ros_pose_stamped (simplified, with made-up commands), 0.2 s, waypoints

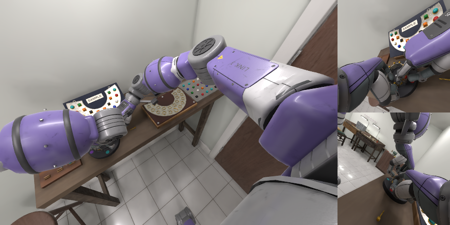R 494 -27 22, -10 36 -93, -24 90 37, 0, tips 32 78 94, 29 111 121, 5 40 64, -10 38 59. L 457 44 41, -4 5 -100, -79 -62 0, 5, tips 17 -33 107, 18 -61 108, 6 -43 74, -10 -40 66. Base. Head -34 52. Camera 147 -42 510, 52 -34 -78, -56 -83 0
right_pose: {position: {x: 0.4940, y: -0.0274, z: 0.0221}, orientation: {x: 0.129, y: -0.974, z: -0.186, w: 0.028}}
right_gripper: {position: 0.0000}
right_thumb: {thumb_x: 0.0323, thumb_y: 0.0777, thumb_z: 0.0945}
right_index: {index_x: 0.0289, index_y: 0.1108, index_z: 0.1208}
right_middle: {middle_x: 0.0051, middle_y: 0.0401, middle_z: 0.0636}
right_ring: {ring_x: -0.0096, ring_y: 0.0377, ring_z: 0.0586}
left_pose: {position: {x: 0.4567, y: 0.0438, z: 0.0405}, orientation: {x: -0.899, y: 0.436, z: 0.031, w: 0.014}}
left_gripper: {position: 0.0047}
left_thumb: {thumb_x: 0.0174, thumb_y: -0.0325, thumb_z: 0.1067}
left_index: {index_x: 0.0179, index_y: -0.0613, index_z: 0.1078}
left_middle: {middle_x: 0.0060, middle_y: -0.0432, middle_z: 0.0738}
left_ring: {ring_x: -0.0099, ring_y: -0.0401, ring_z: 0.0656}
base: {forward: 0.0000, left: 0.0000, turn_left: 0.000}
head: {pan: -0.590, tilt: 0.903}

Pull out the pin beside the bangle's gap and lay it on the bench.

right_pose: {position: {x: 0.4946, y: -0.0302, z: 0.0126}, orientation: {x: 0.130, y: -0.977, z: -0.170, w: 0.024}}
right_thumb: {thumb_x: 0.0322, thumb_y: 0.0777, thumb_z: 0.0944}
right_index: {index_x: 0.0267, index_y: 0.0922, index_z: 0.1258}
right_middle: {middle_x: 0.0052, middle_y: 0.0401, middle_z: 0.0635}
right_ring: {ring_x: -0.0094, ring_y: 0.0371, ring_z: 0.0590}
left_pose: {position: {x: 0.4576, y: 0.0430, z: 0.0389}, orientation: {x: -0.900, y: 0.436, z: 0.004, w: -0.001}}
left_gripper: {position: 0.0048}
left_thumb: {thumb_x: 0.0173, thumb_y: -0.0327, thumb_z: 0.1062}
left_index: {index_x: 0.0178, index_y: -0.0610, index_z: 0.1077}
left_middle: {middle_x: 0.0060, middle_y: -0.0439, middle_z: 0.0743}
left_ring: {ring_x: -0.0099, ring_y: -0.0403, ring_z: 0.0656}
